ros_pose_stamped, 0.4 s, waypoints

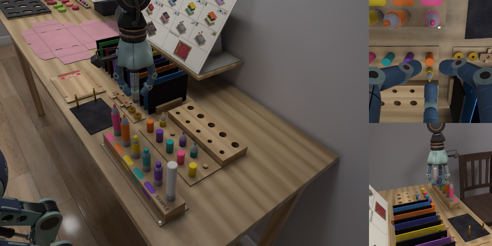R 396 -98 147, -1 1 -100, 45 90 0, 26, tips 0 -21 146, 18 11 146, -18 11 146. Base. Camera 149 -650 559, 45 62 -64, 83 -55 6
pose: {position: {x: 0.3959, y: -0.0976, z: 0.1470}, orientation: {x: -0.229, y: -0.973, z: -0.002, w: 0.003}}
gripper: {position: 0.0259}
thumb: {thumb_x: 0.0000, thumb_y: -0.0210, thumb_z: 0.1462}
index: {index_x: 0.0182, index_y: 0.0105, index_z: 0.1464}
middle: {middle_x: -0.0177, middle_y: 0.0109, middle_z: 0.1463}
base: {forward: 0.0000, left: 0.0000, turn_left: 0.000}

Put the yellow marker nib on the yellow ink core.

pose: {position: {x: 0.4742, y: -0.0945, z: 0.0957}, orientation: {x: -0.234, y: -0.972, z: 0.000, w: 0.001}}
gripper: {position: 0.0265}
thumb: {thumb_x: 0.0000, thumb_y: -0.0212, thumb_z: 0.1462}
index: {index_x: 0.0186, index_y: 0.0105, index_z: 0.1461}
middle: {middle_x: -0.0181, middle_y: 0.0109, middle_z: 0.1461}
base: {forward: 0.0001, left: 0.0000, turn_left: 0.000}
